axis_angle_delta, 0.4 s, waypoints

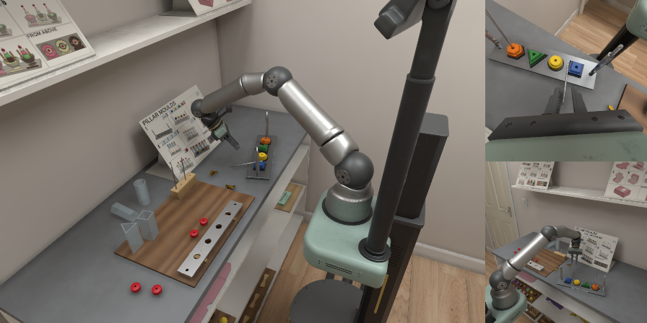R 545 -175 934, -55 -25 -80, -57 81 13, 21. Camera -29 874 1671, 38 -73 -57, -90 -43 -5

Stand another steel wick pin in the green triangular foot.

position: -0.1 0.1 -8.1; rotation: -0.74 0.45 -0.50 18.8
